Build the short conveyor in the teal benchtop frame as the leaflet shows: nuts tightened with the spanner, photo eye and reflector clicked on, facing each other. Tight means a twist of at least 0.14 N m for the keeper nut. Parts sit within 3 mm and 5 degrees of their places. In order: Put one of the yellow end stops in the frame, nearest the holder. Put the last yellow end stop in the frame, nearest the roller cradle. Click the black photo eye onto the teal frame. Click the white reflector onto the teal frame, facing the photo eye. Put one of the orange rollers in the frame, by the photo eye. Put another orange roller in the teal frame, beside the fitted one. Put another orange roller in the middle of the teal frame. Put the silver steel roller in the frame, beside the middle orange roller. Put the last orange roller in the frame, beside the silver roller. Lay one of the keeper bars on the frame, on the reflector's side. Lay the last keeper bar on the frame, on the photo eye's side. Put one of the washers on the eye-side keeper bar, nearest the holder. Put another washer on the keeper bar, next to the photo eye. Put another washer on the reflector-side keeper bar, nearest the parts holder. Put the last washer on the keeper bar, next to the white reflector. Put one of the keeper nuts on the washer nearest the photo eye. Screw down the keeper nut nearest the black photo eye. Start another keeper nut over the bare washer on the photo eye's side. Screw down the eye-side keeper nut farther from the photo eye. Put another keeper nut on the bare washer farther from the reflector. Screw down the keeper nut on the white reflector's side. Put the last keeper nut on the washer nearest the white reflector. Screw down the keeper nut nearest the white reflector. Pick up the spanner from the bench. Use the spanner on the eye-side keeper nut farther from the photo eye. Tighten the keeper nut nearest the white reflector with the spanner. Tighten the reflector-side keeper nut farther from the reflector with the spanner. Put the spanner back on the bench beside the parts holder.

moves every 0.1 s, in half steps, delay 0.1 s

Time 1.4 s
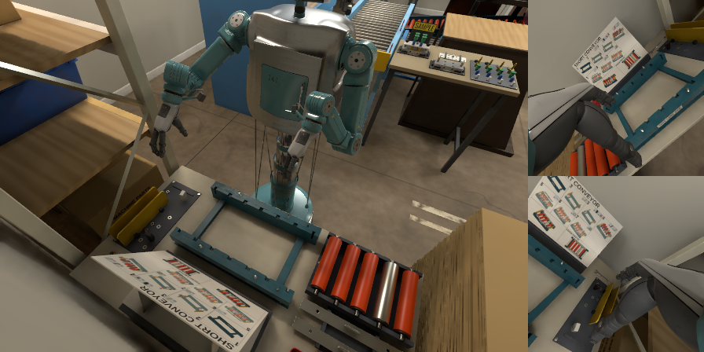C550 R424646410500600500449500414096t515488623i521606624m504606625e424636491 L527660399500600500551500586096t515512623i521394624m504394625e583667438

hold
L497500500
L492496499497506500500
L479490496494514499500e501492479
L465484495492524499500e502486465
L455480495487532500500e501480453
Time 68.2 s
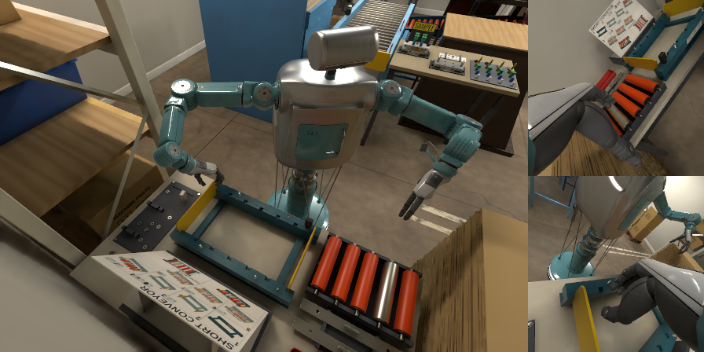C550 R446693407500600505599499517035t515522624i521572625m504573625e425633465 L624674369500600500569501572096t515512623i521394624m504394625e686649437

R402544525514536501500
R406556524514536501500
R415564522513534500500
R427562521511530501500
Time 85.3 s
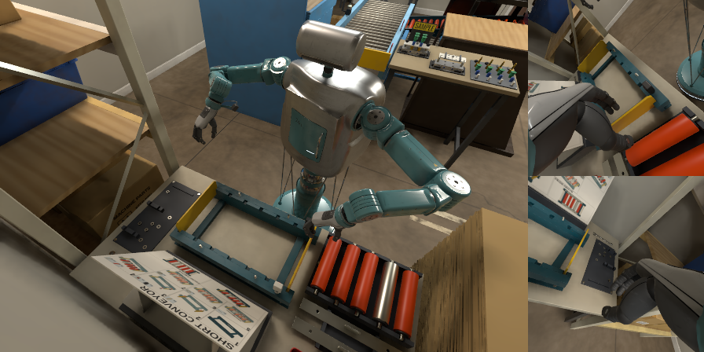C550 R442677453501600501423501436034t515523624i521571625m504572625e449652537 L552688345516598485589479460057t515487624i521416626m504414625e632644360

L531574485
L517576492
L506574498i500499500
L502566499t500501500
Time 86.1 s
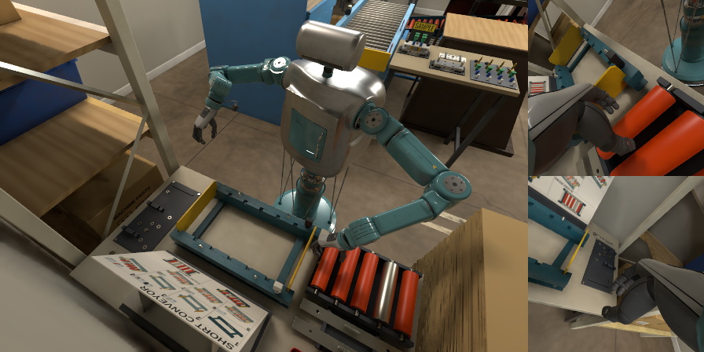C550 R442677453501600501423501436034t515523624i521571625m504572625e449652537 L560714341519596480585474454064t515493624i521414626m504413625e635647362

hold
hold
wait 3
L500518497
L502538496
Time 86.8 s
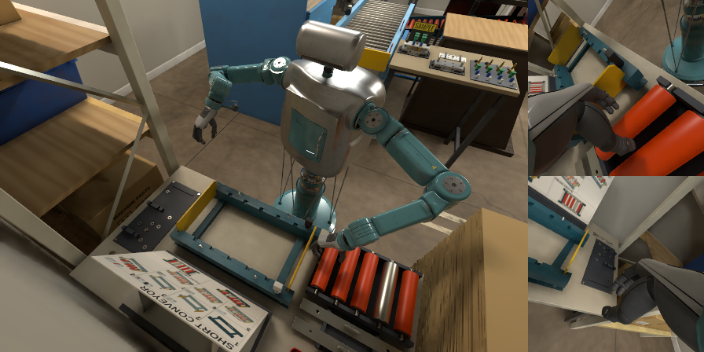C550 R442677453501600501423501436034t515523624i521571625m504572625e449652537 L560715341519596480585474454064t515493624i521414626m504413625e635647362

L502546499
L500544500t500497500i500502500m500503500
L500538500t500495500i500504500m500505500
L500530500m500505500
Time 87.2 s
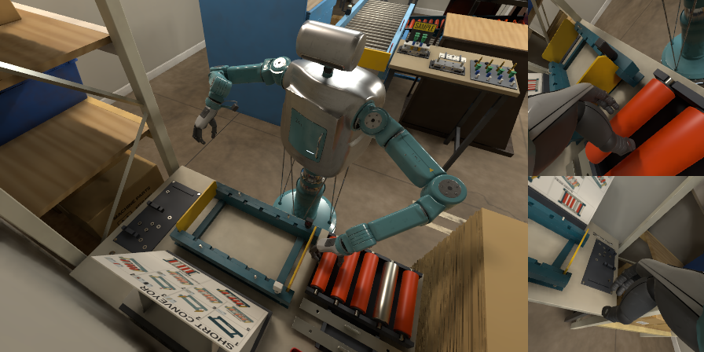C550 R442677453501600501423501436034t515523624i521571625m504572625e449652537 L560724341519596480585474454063t515492624i521414626m504414625e633650362

L500516500t500496500i500504500m500505500
Lt500496500i500505500m500505500
L500500500t500496500m500505500
Lt500496500i500505500m500505500
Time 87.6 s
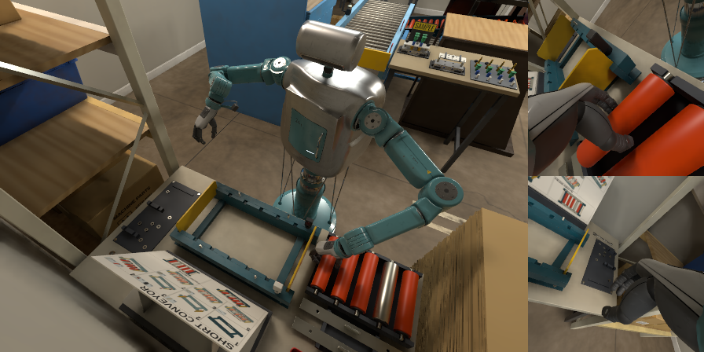C550 R442677453501600501423501436034t515523624i521571625m504572625e449652537 L560727341519596480585474454052t515487624i521419626m504420625e633652362

Lt500496500i500505500m500499500
Lt500501500i500501500m500501500
Lt501485498i500510499m500505499
Lt502469492i499520495m500512497
Lt504458486i499528492m500515496
hold
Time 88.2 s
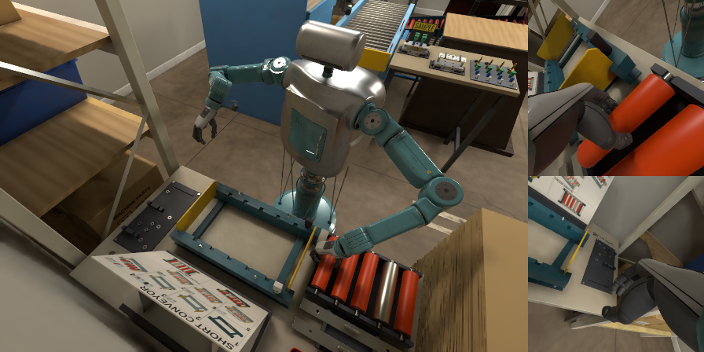C550 R442678453501600501423501436034t515523624i521571625m504572625e449652537 L560728341519596480585474454044t515482624i521424626m504423625e633652362

Lt504458485i500529491m500517495
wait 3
L500476500
L500452500
L497434500
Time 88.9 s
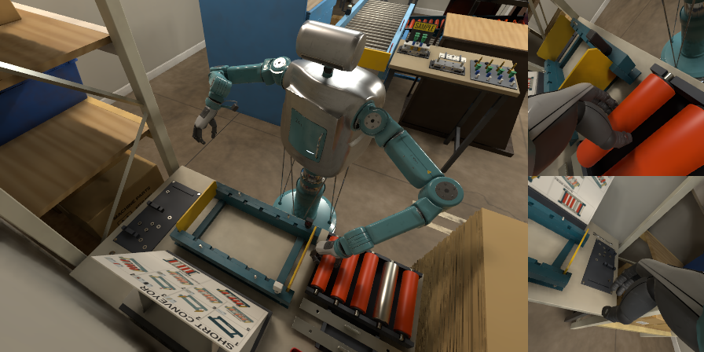C550 R442678453501600501423501436034t515523624i521571625m504572625e449652537 L560726341519596480585474454043t515482625i522424625m504423625e633652362

L497428503
L493426501
L488428502
L475426504503502503500e492486493
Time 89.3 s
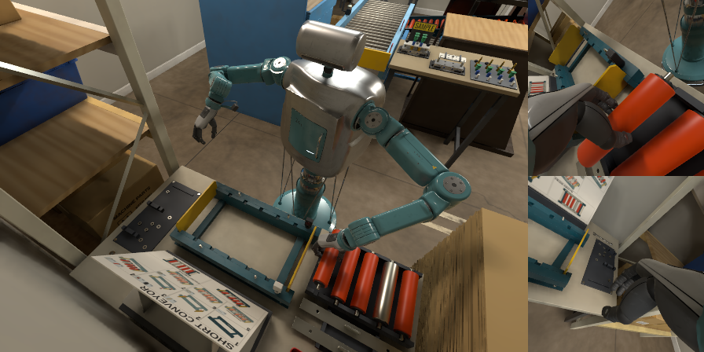C550 R442677453501600501423501436034t515523624i521571625m504572625e449652537 L560712341518596480585474454043t515482625i522424625m504423625e635647362

L461422509503502507500
L442420511506500511500
L430424512507498512500
L414440515507500515500
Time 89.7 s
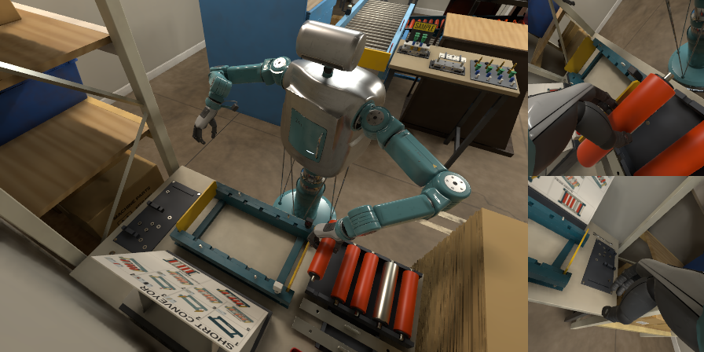C550 R442677453500600501423501436034t515523624i521571625m504572625e449652537 L552697343514597482586479453043t515482625i522424625m504423625e631646360

L406464517506500513500
L404498518507500512500
L411530518506500513500
L429560514506500513500
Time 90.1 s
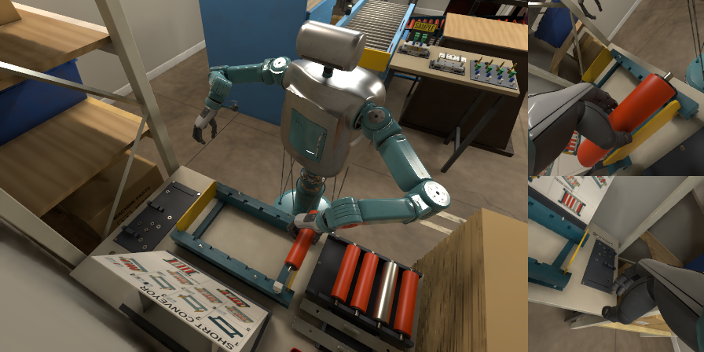C550 R442677453500600501423501436034t515523624i521571625m504572625e449652537 L532689346505599488587490453043t515482625i522424625m504423625e617651356

L446576510506500513500
L467578506505500509500
L481570502
L493552501
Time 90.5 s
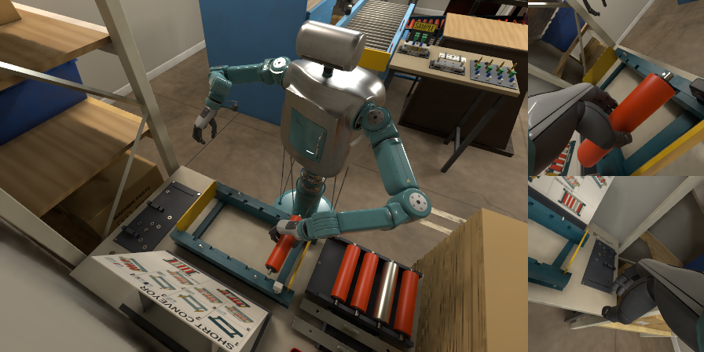C550 R442678453501600501423501436034t515523624i521571625m504572625e449652537 L520704349497600492588499452043t515482625i522425625m504424625e609660357

L498534501e503508503
L501516502e506500501
Le503498500
hold
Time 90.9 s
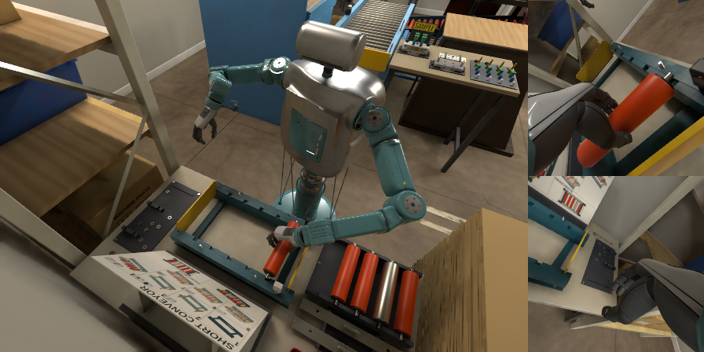C550 R442678453501600501423501436034t515523624i521571625m504572625e449653537 L519713349496600492588499452043t515482625i522425625m504424625e609663357

hold
L500498500
hold
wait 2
L500498500498498501500
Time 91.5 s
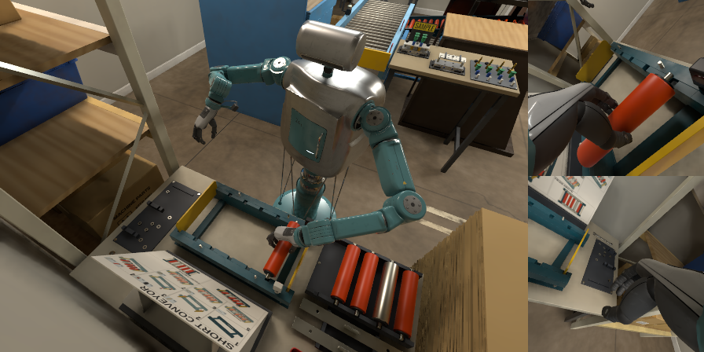C550 R442678453501600501423501436034t515523624i521571625m504572625e449652537 L519713349496600492588499452043t515482625i522425625m504424625e609663358

L500504500
L501508502500498503500
L501508502
L500508500498498501500
